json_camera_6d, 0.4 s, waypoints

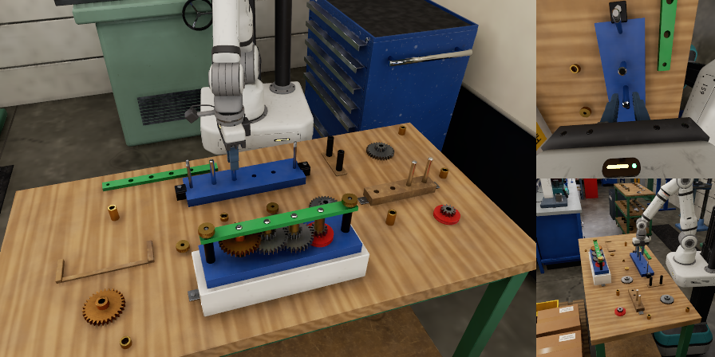R -88 -43 1072, 1 78 63, -28 -60 75, 24. Base. Camera 724, -1 -78 -63
{"arm": {"position": [-0.088, -0.043, 1.072], "rotation": [-0.960, 0.181, -0.212, -0.279, -0.604, 0.746], "gripper": 0.024}, "base": [0.000, 0.000, 0.000]}

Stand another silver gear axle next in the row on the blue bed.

{"arm": {"position": [-0.083, -0.087, 1.035], "rotation": [-0.960, 0.181, -0.213, -0.279, -0.603, 0.747], "gripper": 0.028}, "base": [0.000, 0.000, 0.000]}
